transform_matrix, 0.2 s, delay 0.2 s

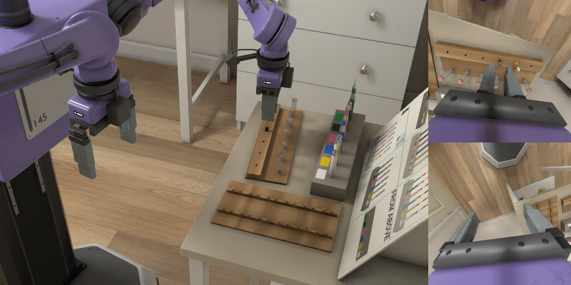R 332 -98 236, 0 0 -100, 0 100 0, 94. L 410 345 74, 0 0 -100, -29 96 0, 22. Base. Camera 874 -639 856, -41 66 -63, 85 52 -1
right matrix: -1.000 0.000 -0.001 0.332 0.000 1.000 0.001 -0.098 0.001 0.001 -1.000 0.236; gripper: 0.094
left matrix: -0.956 -0.295 0.001 0.410 -0.295 0.956 -0.001 0.345 0.000 -0.001 -1.000 0.074; gripper: 0.022
base: 0.000 0.000 0.000

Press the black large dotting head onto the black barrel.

right matrix: -1.000 0.000 0.000 0.333 0.000 1.000 0.001 -0.099 0.000 0.001 -1.000 0.236
left matrix: -0.955 -0.296 -0.004 0.408 -0.296 0.955 0.000 0.344 0.003 0.001 -1.000 0.073
